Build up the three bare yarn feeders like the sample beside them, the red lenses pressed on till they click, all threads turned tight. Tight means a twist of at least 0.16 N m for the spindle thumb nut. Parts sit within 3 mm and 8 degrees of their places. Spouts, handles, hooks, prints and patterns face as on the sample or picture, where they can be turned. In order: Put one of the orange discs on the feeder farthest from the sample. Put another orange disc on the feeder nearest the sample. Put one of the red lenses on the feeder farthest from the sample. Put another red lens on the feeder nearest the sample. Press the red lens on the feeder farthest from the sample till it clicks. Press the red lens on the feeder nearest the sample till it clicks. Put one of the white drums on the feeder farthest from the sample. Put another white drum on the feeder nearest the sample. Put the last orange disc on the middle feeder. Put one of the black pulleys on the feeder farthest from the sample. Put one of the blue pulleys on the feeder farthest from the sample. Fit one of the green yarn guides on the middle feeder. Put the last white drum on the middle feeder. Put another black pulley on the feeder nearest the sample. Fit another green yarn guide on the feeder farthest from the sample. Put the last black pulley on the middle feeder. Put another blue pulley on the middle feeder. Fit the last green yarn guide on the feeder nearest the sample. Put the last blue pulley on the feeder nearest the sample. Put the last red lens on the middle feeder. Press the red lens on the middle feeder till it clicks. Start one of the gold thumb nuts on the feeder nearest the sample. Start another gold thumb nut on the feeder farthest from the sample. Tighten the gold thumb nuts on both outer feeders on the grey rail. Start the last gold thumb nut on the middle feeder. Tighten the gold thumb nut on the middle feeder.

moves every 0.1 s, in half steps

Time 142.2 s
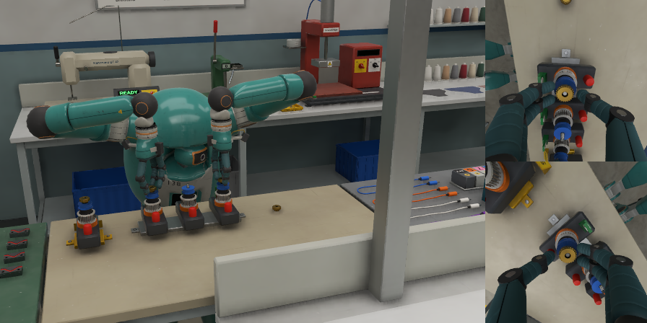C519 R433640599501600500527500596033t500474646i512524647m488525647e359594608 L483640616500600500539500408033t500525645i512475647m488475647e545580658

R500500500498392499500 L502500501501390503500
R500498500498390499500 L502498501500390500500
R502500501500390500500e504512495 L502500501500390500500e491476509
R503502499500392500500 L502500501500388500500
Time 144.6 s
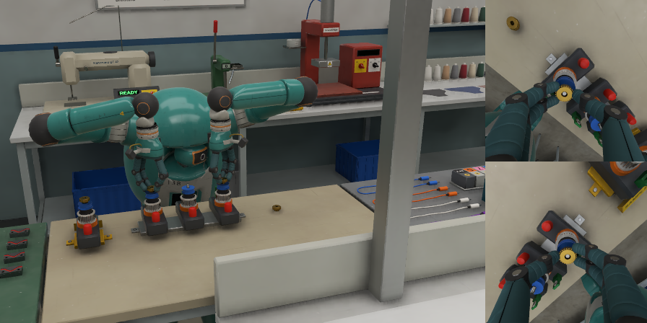C519 R433640599500600500414500551018t500482646i512517647m488519647e361599606 L482640616500600500443500418018t500517645i512482646m488483646e545584656

L499500502500606500500
Rt500514494i500490496 L499500502500606500500
L499500502501606498500e501516494
Rt500515494m500489496e499494502 L499500502500608500500
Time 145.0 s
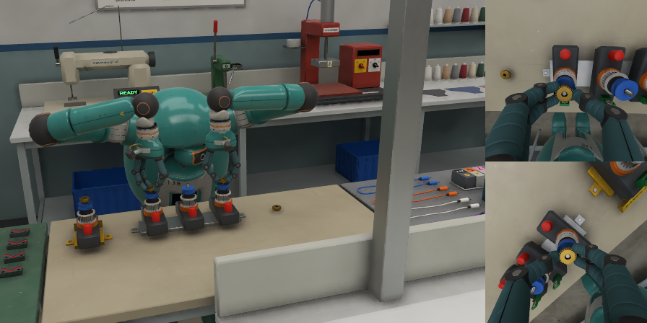C519 R433640599500600500414500551018t500483645i512517646m488519647e361599606 L482640616500600500401500484018t500517645i512482646m488482646e546588654

L499500502500606500500
Rm500488496 L501500503498604499500
Ri500489496 L501500503498606499500
L499500502500606500500e502514496
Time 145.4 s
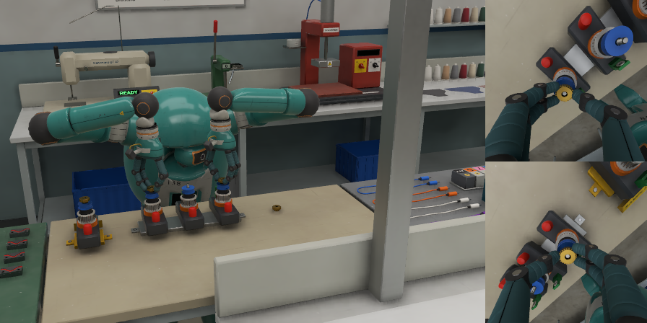C519 R433640599500600500414500551018t500483646i512517646m488519647e361598607 L482640617500600499414500551018t500517645i512482646m488483646e546593653

Rt500516493 L499500502501608498500t500476488i500521492m500517494
Rm500487496 L501500503501596498500t500473485i500523490m500519492
Rt500517493i500488496 L501500503500574500500t500470484i500525489m500522491
L500500500500548500500t500471484m500521491
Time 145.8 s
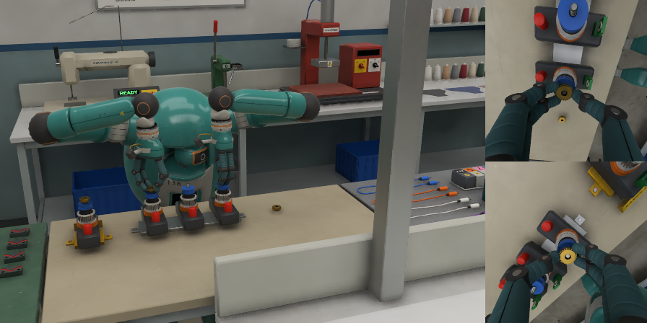C519 R433640599500600500414500551018t500483645i512517646m488519647e361598607 L483640617500600500470500595016t500516645i512481647m488486645e547596653

L496500498500522500500i500527488m500519492
Lm500517492
hold
hold
R499500502500544500500t500524488i500482493m500480492 L494500499502496501500t500485494i500515495m500509497
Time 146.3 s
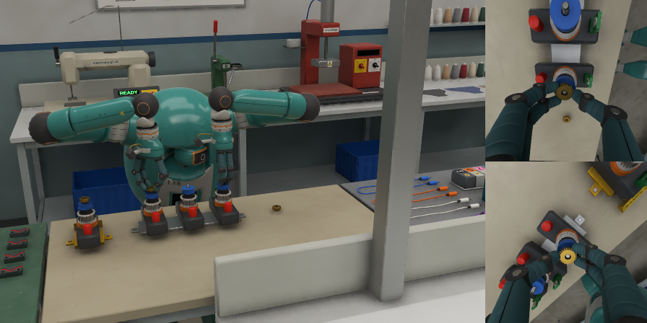C519 R433640599500600500414500551018t500483645i512517646m488519647e361598607 L483640617501600500475500597016t500516645i512481647m488486645e547596652

R498500499500588500500t500530483i500477490m500476489 L494500499502494501500t500501500i500501500m500501500
R498500499500604500500m500475489e490486506 L494500499499494502500t500502500i500499500m500499500
R497500501500608500500t500530483i500477490 L494500499499490502500t500502500i500497500m500498500
R499498502500608500500 L494500499500464500500t500503500i500496500m500496500e500486504
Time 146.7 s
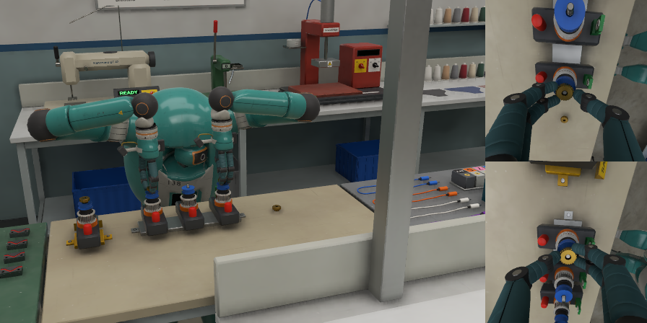C519 R433640599500600500469500595016t500484645i512516646m488519646e360596608 L483640617500600500469500595021t500519645i512479647m488483646e547596652

R499498502500606500500 L494500499500432500500t500505500i500495500m500494500
R499498502498608499500e497486505 L496500500499412502500t500506500i500497500m500494500
R500498500500606500500 L498500499499408502500t500496500i500506499m500499500
R502500501500606500500e497484505 L501500498500422500500t500496500i500506499m500499500
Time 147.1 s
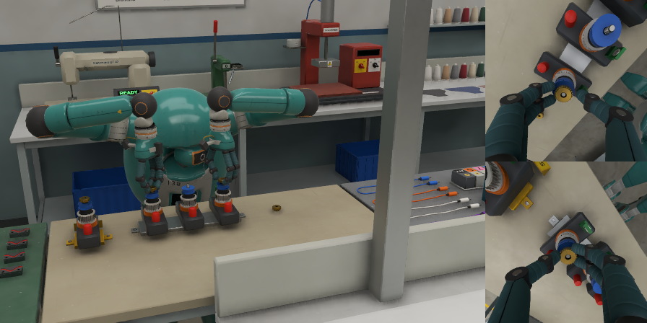C519 R432640599500600500547500588016t500484645i512516646m488519646e359594609 L482640617500600500421500562030t500524645i512476647m488477646e546592653

R502500501499608502500 L501500498500444500500
R502498501499606502500 L500500500500472500500t500496500i500499500
R503498499500606500500e497486505 Lt500496500i500499500
R503500499500606500500 Lt500496499i500504499m500503499
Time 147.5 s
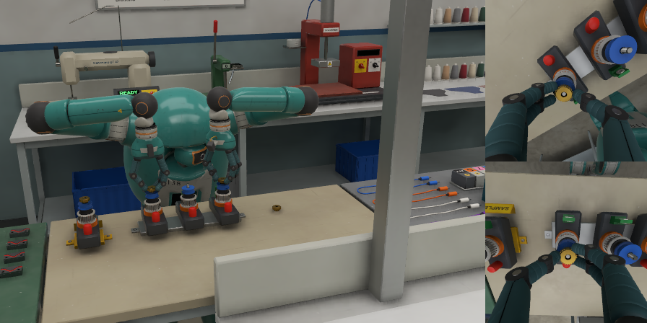C519 R432640600500600500596500528016t500484645i512516646m488518646e359590610 L482640617500600500408500539023t500518645i512479647m488477646e546591653

R503500499500606500500 Lt500489495i500511497m500509497
R504498497499608502500 Lt500488494i500513496m500511497
R502498496499608502500e502482505 Lt500487494i500513496m500510497
R502498496500608500500 Lt500484493i500515495m500511497
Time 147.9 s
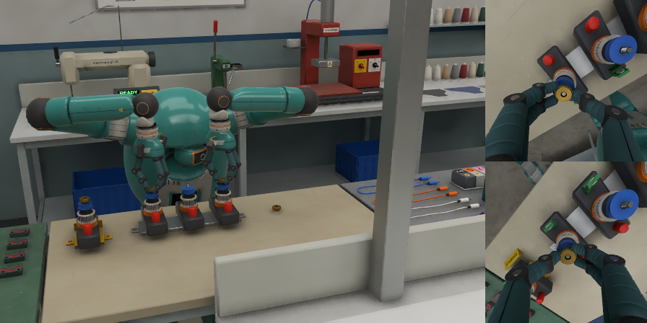C519 R433640600499600500587501450016t500484645i512516646m488519646e359588610 L482640617500600500408500539019t500517644i512481646m488481645e546591653

R502500496500604500500 Lt500481491i500517494m500512496
R500500496499586502500 Lt500478489i500519493m500514495
R498500495499562502500 Lt500479490i500518493
R495500493499534502500i500483492m500472488 Lt500477489i500519493m500515495
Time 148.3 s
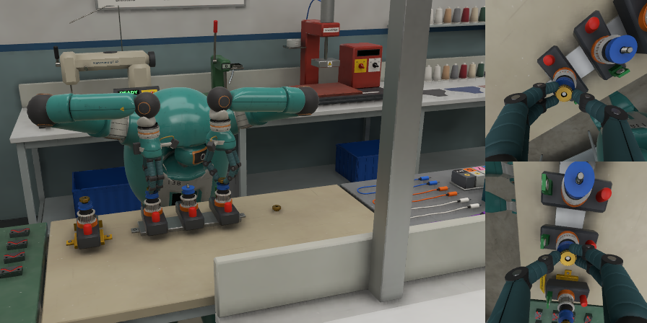C519 R434640601500600500541500409015t500484645i512512645m488520647e359586611 L482640617500600500408500539018t500517644i512481646m488482645e546591653

Lt500474487i500521491m500517494
R495500493500504500500 Lt500472485i500524490m500519493
hold
Lm500519492
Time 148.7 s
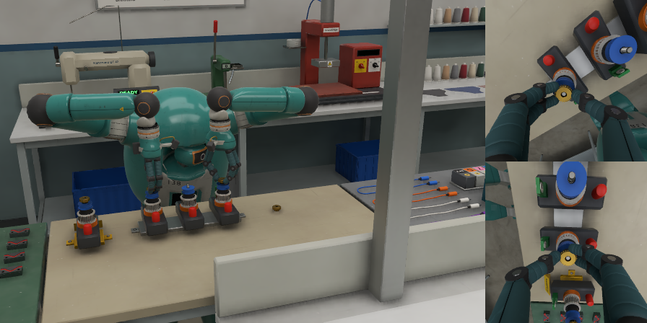C519 R434640601500600501537500407015t500484645i512512645m488520647e359586611 L482640617500600500408500539017t500516644i512482646m488482645e546591653

R494498495499502502500
hold
L500500500500506500500
L502500501500534500500
